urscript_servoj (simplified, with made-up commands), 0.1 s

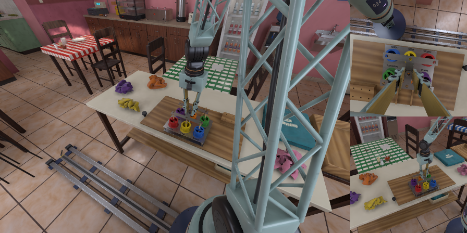R joints 13 21 128 0 31 37, 572 -126 168, 0 0 -100, 76 64 0, 27. Torso joints 67. Base. Head -22 44. Camera 56 179 700, 66 -27 -70, -38 -93 0
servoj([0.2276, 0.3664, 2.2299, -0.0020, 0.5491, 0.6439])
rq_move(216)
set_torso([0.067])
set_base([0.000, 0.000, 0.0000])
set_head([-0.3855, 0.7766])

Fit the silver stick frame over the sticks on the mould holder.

servoj([0.2271, 0.3751, 2.2397, -0.0026, 0.5285, 0.6451])
rq_move(254)
set_base([0.000, 0.000, -0.0001])
set_head([-0.3835, 0.7767])
